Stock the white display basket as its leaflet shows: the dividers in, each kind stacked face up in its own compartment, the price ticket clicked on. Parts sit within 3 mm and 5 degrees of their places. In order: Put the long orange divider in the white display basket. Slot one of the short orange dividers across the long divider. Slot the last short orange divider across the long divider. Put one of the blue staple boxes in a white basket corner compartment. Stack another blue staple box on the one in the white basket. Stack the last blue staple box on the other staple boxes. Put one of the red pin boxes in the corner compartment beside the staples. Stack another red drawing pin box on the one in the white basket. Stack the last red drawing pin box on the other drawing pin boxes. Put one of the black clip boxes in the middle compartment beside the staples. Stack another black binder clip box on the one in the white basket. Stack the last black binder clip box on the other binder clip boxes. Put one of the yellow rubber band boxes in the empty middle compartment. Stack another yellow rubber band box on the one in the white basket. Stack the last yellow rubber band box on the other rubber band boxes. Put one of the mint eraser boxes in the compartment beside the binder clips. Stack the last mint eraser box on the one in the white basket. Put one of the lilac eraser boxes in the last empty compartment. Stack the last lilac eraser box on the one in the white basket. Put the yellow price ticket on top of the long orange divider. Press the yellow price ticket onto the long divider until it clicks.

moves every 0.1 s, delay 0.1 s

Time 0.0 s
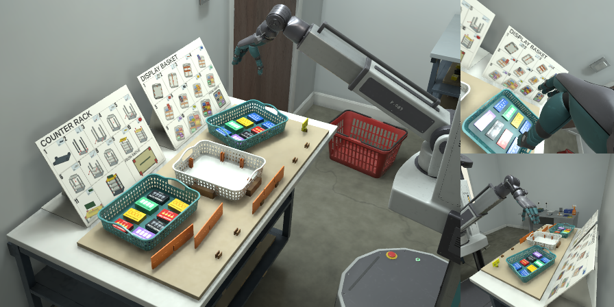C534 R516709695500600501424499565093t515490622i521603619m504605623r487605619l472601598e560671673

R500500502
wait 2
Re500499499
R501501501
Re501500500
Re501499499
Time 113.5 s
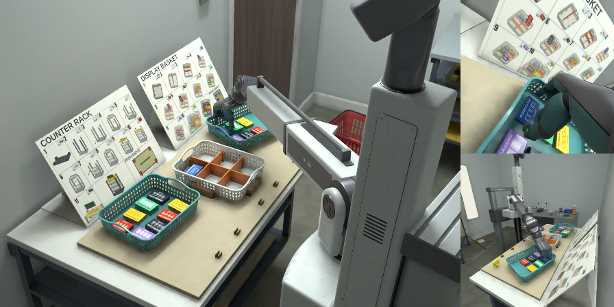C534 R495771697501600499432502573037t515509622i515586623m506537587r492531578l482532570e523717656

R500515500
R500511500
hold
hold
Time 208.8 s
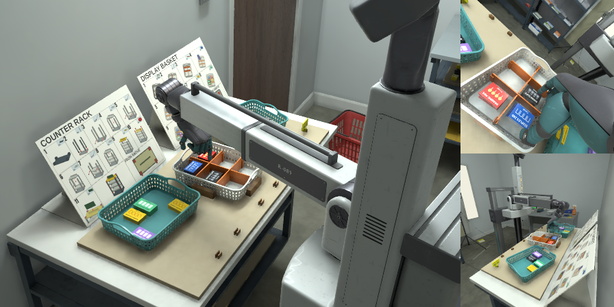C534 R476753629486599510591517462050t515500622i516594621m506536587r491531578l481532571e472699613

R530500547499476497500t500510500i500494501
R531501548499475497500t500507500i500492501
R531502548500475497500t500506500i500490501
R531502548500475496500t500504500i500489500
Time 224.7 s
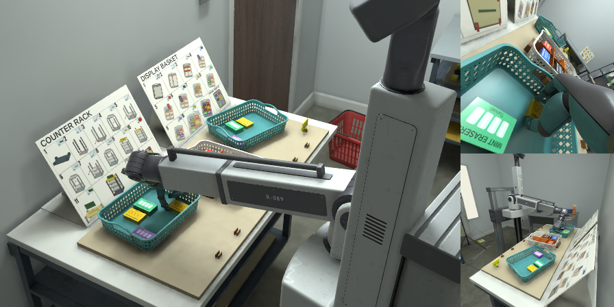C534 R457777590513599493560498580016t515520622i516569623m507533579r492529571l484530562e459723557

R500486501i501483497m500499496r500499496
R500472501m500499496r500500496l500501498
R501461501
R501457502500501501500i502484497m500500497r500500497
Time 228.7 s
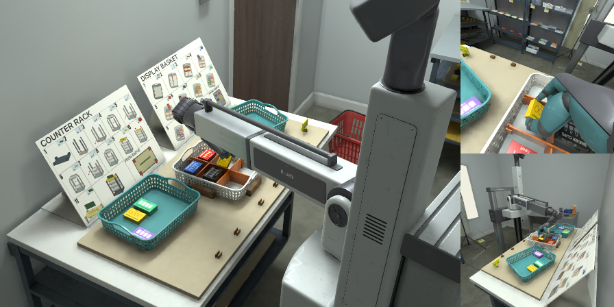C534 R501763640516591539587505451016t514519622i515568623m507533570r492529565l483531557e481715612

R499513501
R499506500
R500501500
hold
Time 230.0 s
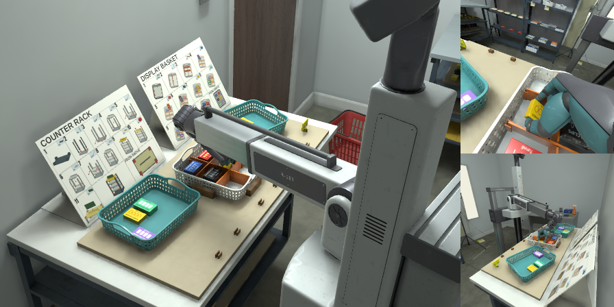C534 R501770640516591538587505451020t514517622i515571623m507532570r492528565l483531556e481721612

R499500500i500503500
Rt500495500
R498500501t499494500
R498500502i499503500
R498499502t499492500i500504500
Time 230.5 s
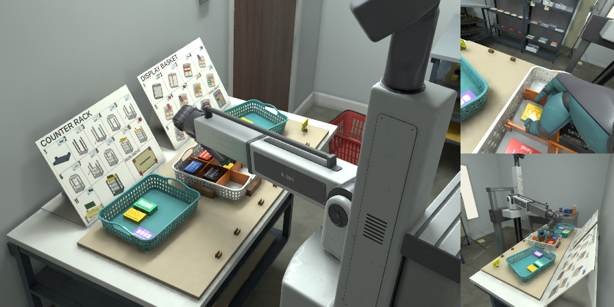C534 R501770640516591538587505451021t515516622i515572623m507532570r492528565l483531557e481721612

Ri500503500
Rt499490500i500503500
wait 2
R498501501500500499500t498490500i499503500
Rt499490499
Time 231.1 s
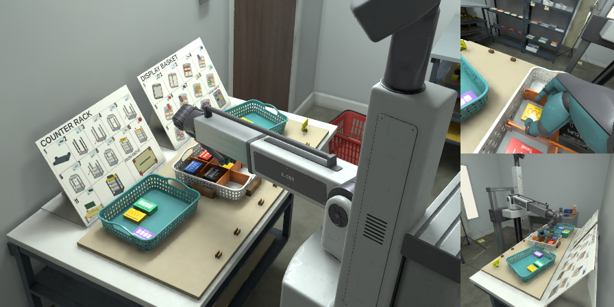C534 R500770640516591539587506451021t515517621i515573623m507532570r492528565l483531557e481720612

Rt499491499
Rt498491499
Rt498490499
Rt498489499
Rt498488499
Rt497487499
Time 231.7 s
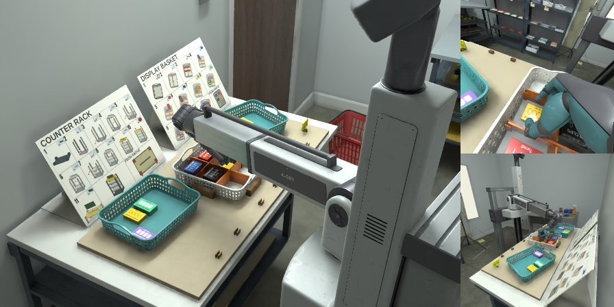C534 R500769640516591539587505451022t515516619i515574623m507532570r492528565l483531557e481720612

Rt497485500
R499502502t497486500
R499497501t496485500
R500491501t497487500i500504500
R500480501t496487500
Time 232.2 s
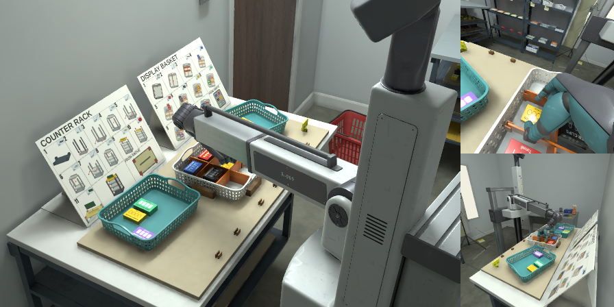C534 R500768640516591539587505451026t515511618i515573623m507532569r492528565l483531557e481720612

R499468500500499500500
R494466494499491500500t501508503m500500503r500500503l501499504
R487474486497481500500t503515503m500502511r500501506l500501505
R478485479496470500500t503516503i500499500m500501508l500500506
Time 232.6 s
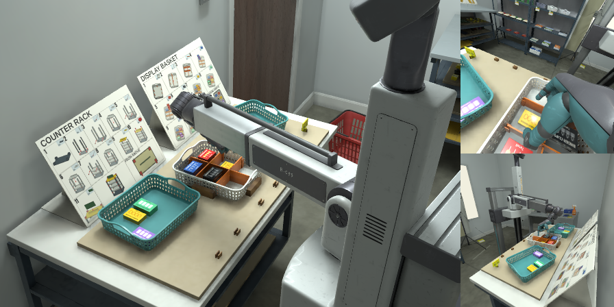C534 R499757639514591539590505456039t512501619i515577623m507532570r492528565l483531557e481709609

R471494473495461500500t502511501m500500508l500500507
R468498470494457500500t501507500m499500506r499502505l500501508
R468500469494456499500r499502505
R467501470494456498500t500501500m500501503r499501503l500502505
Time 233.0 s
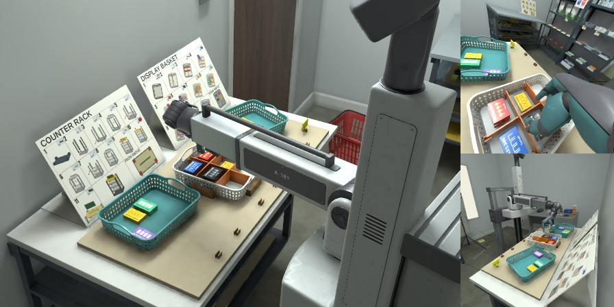C534 R485753626492594532599503516021t515519622i515577623m507533582r492530574l482531567e480705588

R467501470495456497500m500501502r500500502
R466500471495456497500m500501502r500500502
R466501471496456496500m500501502
R465501470497456496500m500501502l500500501
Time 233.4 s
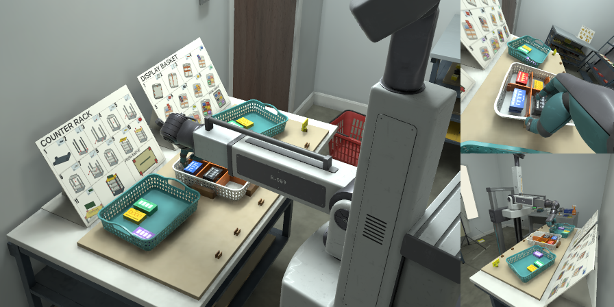C534 R470753612481597515568502573021t515519622i515576623m506534585r491531578l482532570e482704568

R465501470497456495500m500502501
R465501470498456495500
R464501470499456495500m500502501
R464501470500456495500m500501501
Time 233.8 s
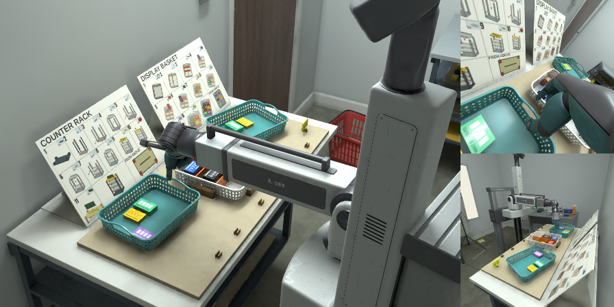C534 R455754598486599501509501600022t515519622i515576623m507536586r491531578l482532570e483703557

R464501469501456496500
R465501469502457497500
R466502470503457497500
R469504474502462497500
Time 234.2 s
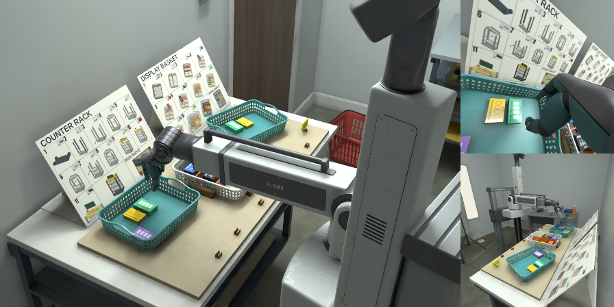C534 R440754584495600498447499585022t515519622i515576623m507536587r491531578l482532570e481703551

R474505479502469498500
R482505485501478500500
R489504491500486501500
R495503496500493500500
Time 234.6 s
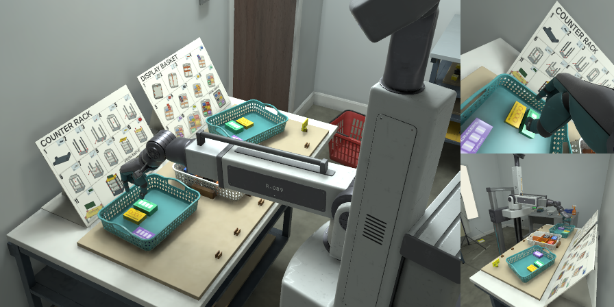C534 R430756576499600501417499556022t515519622i515576623m507536587r491531578l482532570e477704550

hold
hold
R500501501499500501500
hold
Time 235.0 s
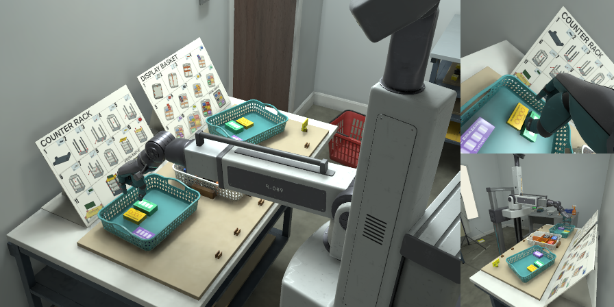C534 R429756575499600501415499552022t515519622i515576623m507536587r491531578l482532570e476705551

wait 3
R500500502
hold
hold
R501504502
R501510502t500497500i500503500
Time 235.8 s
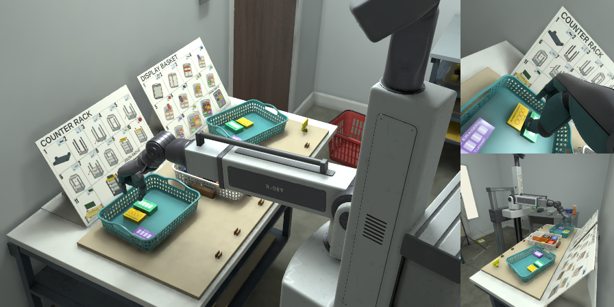C534 R429757575499600501415499552022t515519622i515576623m507536587r491531578l482532570e476705551

R500515502t500493500i500507500
R500517502500499500500t500490500i500509500
R501518502
R501518501t500496500
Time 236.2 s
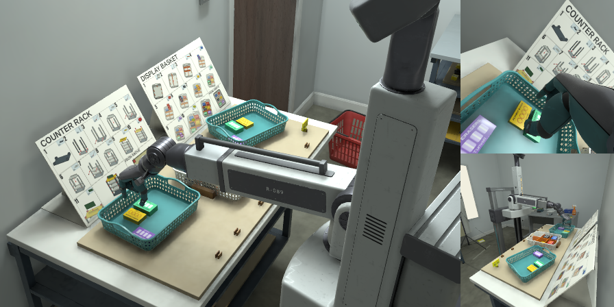C534 R429761576499600501415499552029t515515622i515581623m507537587r491531578l482532570e477710552

R500518501
R500518501
R500518501
R500517501
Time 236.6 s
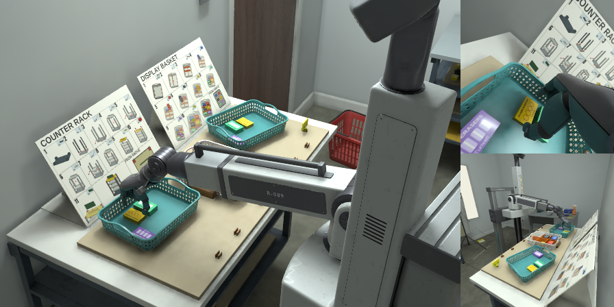C534 R429770576499600501414499551037t515509622i515585623m507537587r491531578l482532570e476716552

R500514501
R501510501
R501506501
hold
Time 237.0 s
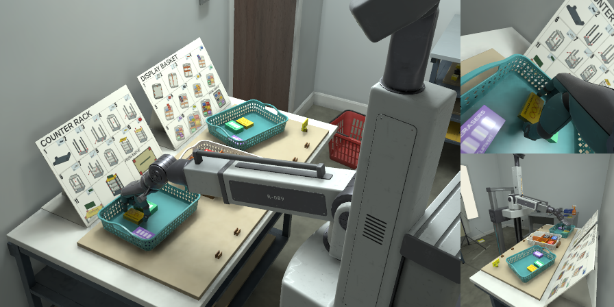C534 R429776576499600501414499551037t515509622i515586623m507537587r491531578l482532570e476721552

hold
Rt500502500i500498500
Rt500506500i500494500
hold
Rt500501500i500497500
Rt501506499i501492500m500499499r500500498l501500499
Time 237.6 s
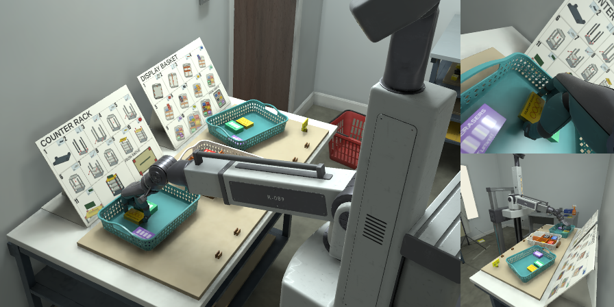C534 R429777576499600501414499552034t515511622i515583623m507537587r491531578l482532570e476722552

Rt501512498i501486500m500498496r500499496l501499496
Rt501516498i501483500l502499496
Rm500498496r500499496l502499496
Rt501518498i502482499m500498496r500499496l502500496
Rm500498496r500499496l501499496
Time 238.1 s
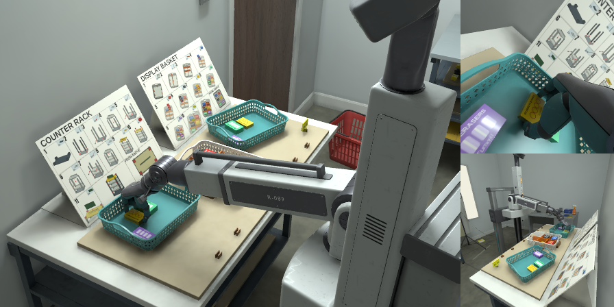C534 R429777576499600501414499552031t515511622i515581623m507534582r492530574l483531565e476722552

R500500501t501518497m500499496r500499496l501499496
R500499501t501518497m500499496r500499496l500499496
R500493501m500499496r500499496
R500485501m500499496r500499496l500500498
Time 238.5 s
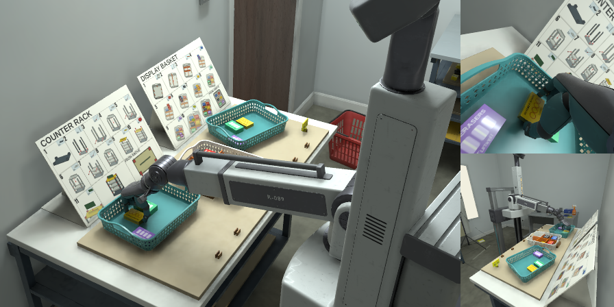C534 R429777576499600501414499552030t515511622i516580623m507533578r492529570l484530560e476722552

R500472501m500499496r500499496l501501498
R500461501
R502458503500502499500t502517497m500500497r500500497l500501499
R507463508499505499500
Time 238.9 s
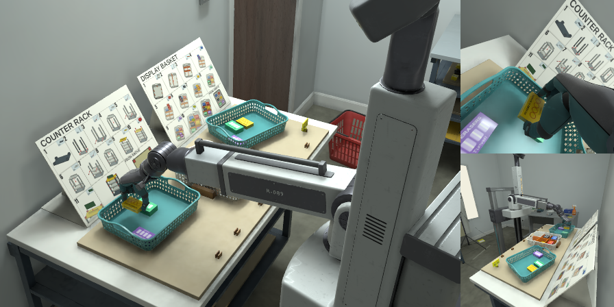C534 R429763576499600501415499552029t515511622i516581623m507531573r492528566l484531557e477712552

R518474519498511498500
R528485529497518496500m500501498r500501497
R535494536497523496500
R539500539496525496500
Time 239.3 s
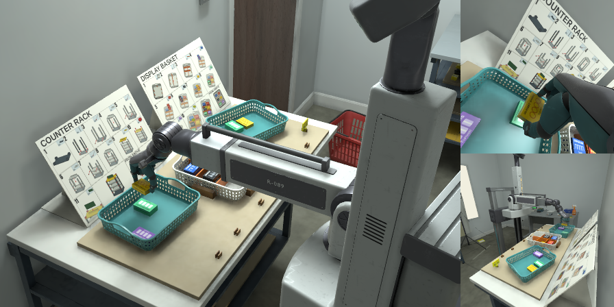C534 R439753585502600497427504568030t516512622i516581623m507532570r492529565l483531556e480701555

R540501540495526496500
R540501540495526495500
R540502540496526496500
R540502541496526497500
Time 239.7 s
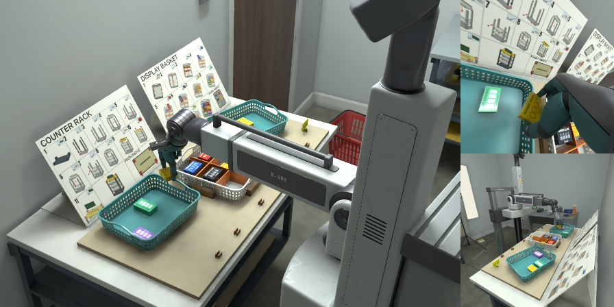C534 R454753599505599489454512588030t516512622i516581623m507532569r492529564l483531556e487699566

R541502541495526497500
R541502540494526498500
R541502540494526498500
R541502540494525499500
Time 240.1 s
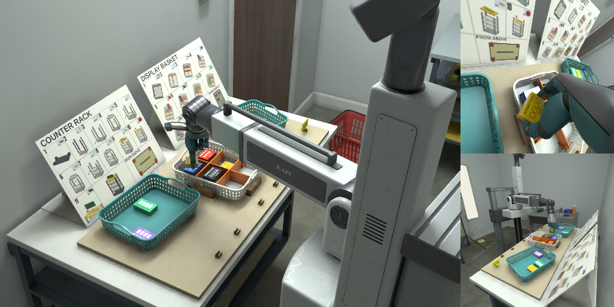C534 R474753617500598478495522598030t516512622i516581623m507532569r492529564l483531556e494698580

R540502540495525500500
R540503539495525500500
R535505534495522500500
R528506527496518500500
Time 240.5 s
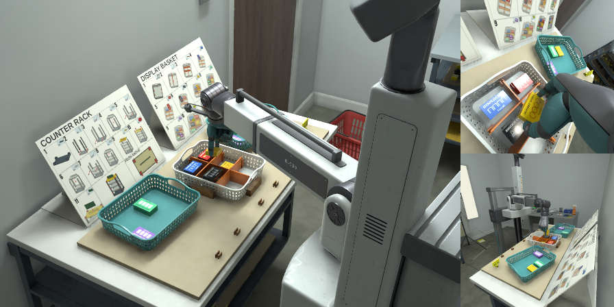C534 R491754633490595472531530590030t516512622i516581623m507532569r492529564l483531556e504698598

R519505518498512500500
R512503511499507500500
R505502505
hold
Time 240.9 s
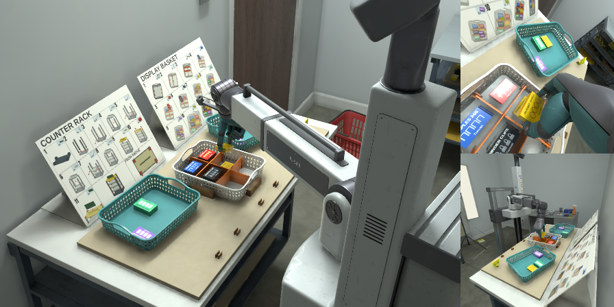C534 R498756640484594470544533583030t516512622i516581623m507532569r492529564l483531556e509699608

hold
hold
R500500501
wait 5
R499500500
hold
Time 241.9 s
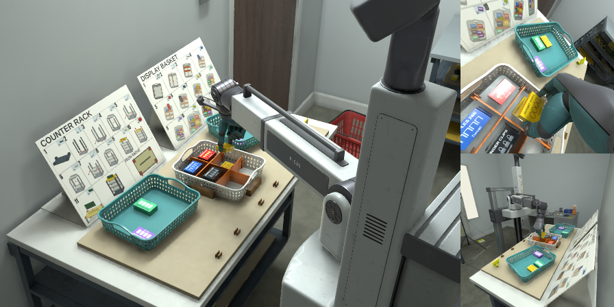C534 R499756640485594471544533583030t516512622i516581623m507532569r492529564l483531556e509699608

hold
hold
R500505500501501499500
R501510499503501499500
R501517499503500499500
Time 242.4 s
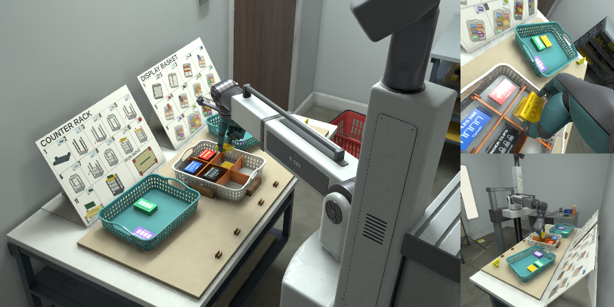C534 R499757640485595471545532583030t516512622i516581623m507532569r492529564l483531556e509700608

R501522499503500499500
R501524500502500499500
R500522500
R500517500
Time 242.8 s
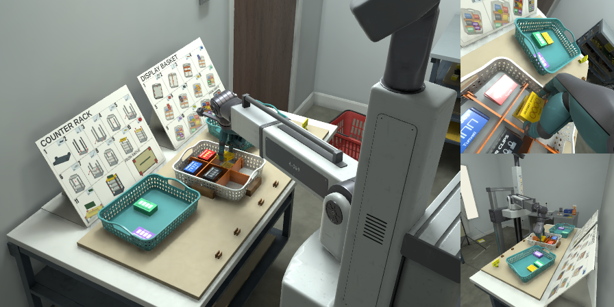C534 R499766640486596475545528584030t516512622i516581623m507532569r492529564l483531556e509708606

R500510500
hold
R499501501
hold
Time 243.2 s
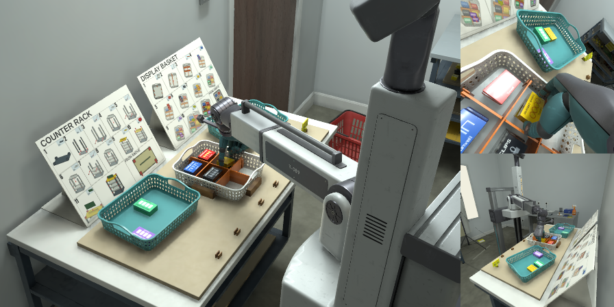C534 R499771640486596475545528584030t516512622i516581623m507532569r492529564l483531556e509712605

hold
R500501500t500513498i500487499
Rt500504500i500496500r500500499
R500501500t500499500i501500500r500501500l501500500
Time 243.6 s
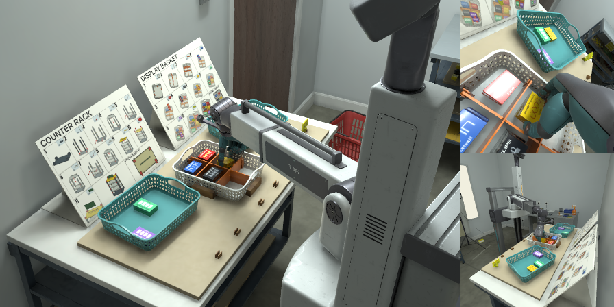C534 R499771640486596475545528585030t515512622i515581623m507532569r492529564l483531556e509712605

R500501501i501500500r499500500l499500500
R500502501t500499500i500501500r500500499l499500500
Rr500500499l500500501
Rt500498500i500501500l501500500
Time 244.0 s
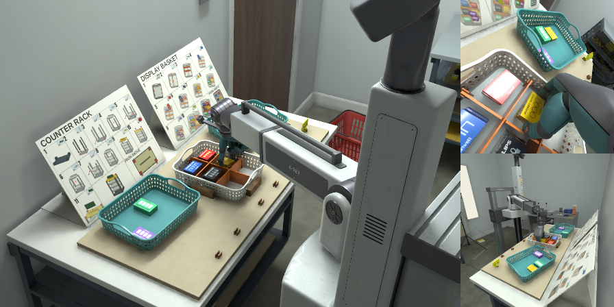C534 R499771640486596475545528585033t515510622i516583623m507532569r492529564l482531556e509713606

hold
hold
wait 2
R499499500
hold
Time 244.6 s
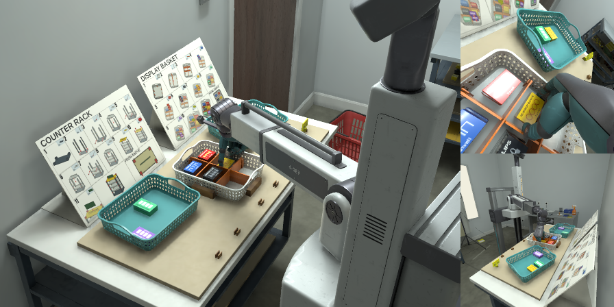C534 R499771640486596475545528585035t515508622i516584623m507532569r492529564l483531556e509713606

R500499500
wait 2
Rt501499499
hold
R499499501
R499495501t500499500
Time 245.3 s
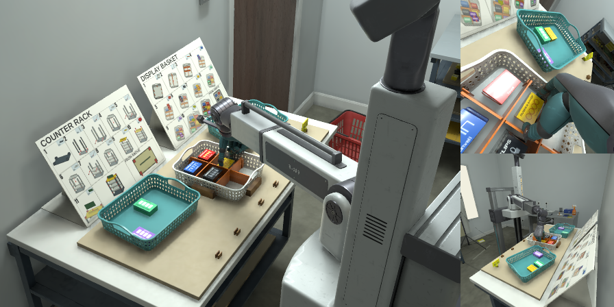C534 R499771640486596475545528585035t516509622i516584623m507532569r492529564l483531556e509712605

R500490501t499500501m500500501r500500501l500500501
R500481500i500501500m500501508r499501504l500500502
R500473500t499501500m500501511r499501506l500500507
R499471500i499501500m500502511l500500510
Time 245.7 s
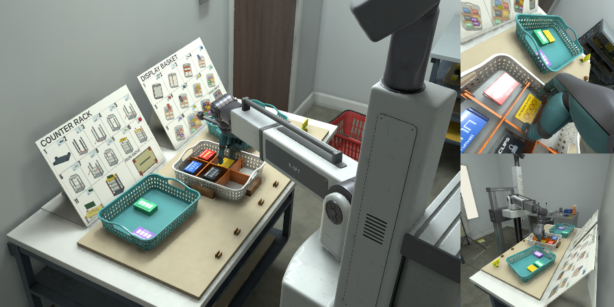C534 R499768640486596475545528585035t516508622i516584623m507532570r492529564l483531556e509708605

R499475500m500503509r500500507
R500482501m499503506r500501507l500501507
R500489501m499502504l500502506
R499495501r500501503l500501502
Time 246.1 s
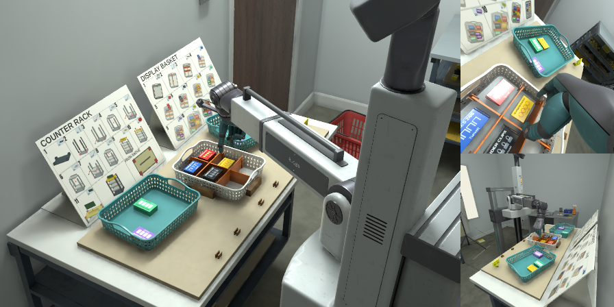C534 R499756640486596475545528585036t515509622i515586623m507535584r492530573l482531565e509699605

Rl500501502
hold
hold
Rl500500501 B500498500
B499493500
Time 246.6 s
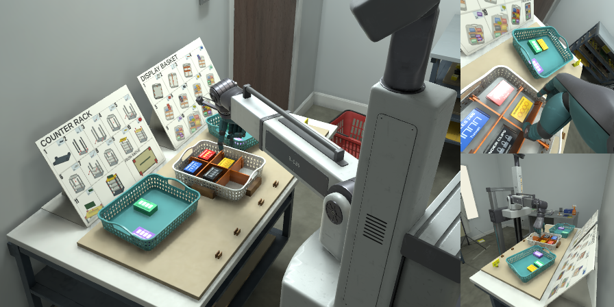C534 R499754640486596475545528585037t515509622i515586623m506536586r492531578l482532570e509698605

B498485500
B497476500
R502501502m500500501 B497468500
B496461500
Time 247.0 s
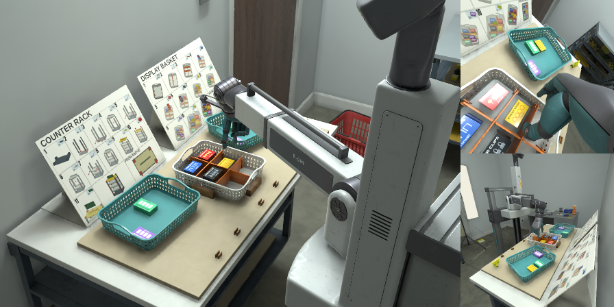C534 R503754644487596476545528585037t515509622i515586623m506536586r492531578l481532570e514698610

B495454500
B494448499
B494444499
B494440500
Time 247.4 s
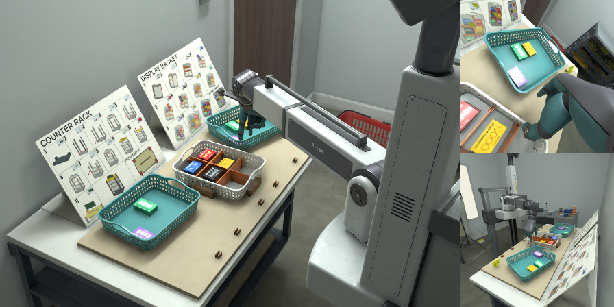C534 R518754658486596475546528584037t515509622i515586623m506536587r492531578l481532570e528698623

B493437500
R500500501 B493435500
B493434500
B493435499
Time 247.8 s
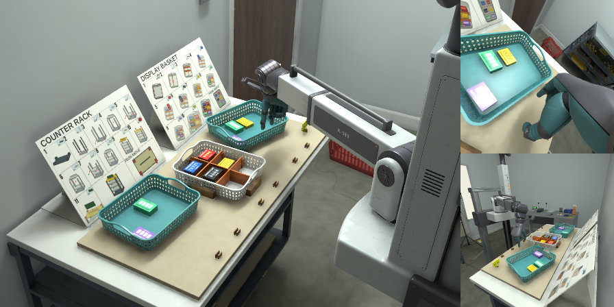C534 R535754674486596475546528584037t515509622i515586623m506536587r492531578l481532570e548698642

B493437499
B493440500
B494443500
B494448500
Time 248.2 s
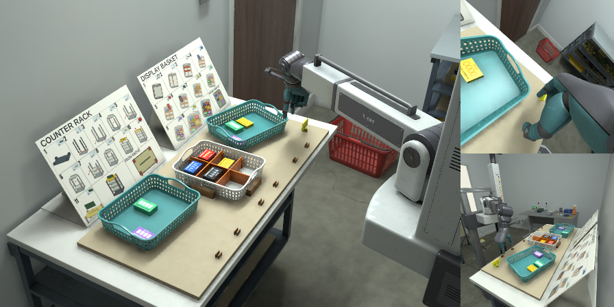C534 R556754693486596475546528584037t515509622i515586623m506536587r492531578l481532570e568698661

B495454500
B496460500
B496467500
B497475500
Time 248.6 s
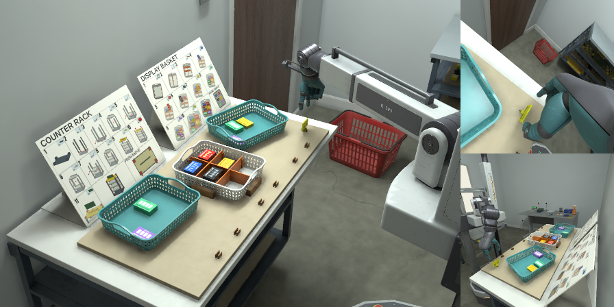C534 R574754710486596475546528584037t515509622i515586623m506536587r492531578l481532570e583698675

B498484500
B499492500
hold
hold
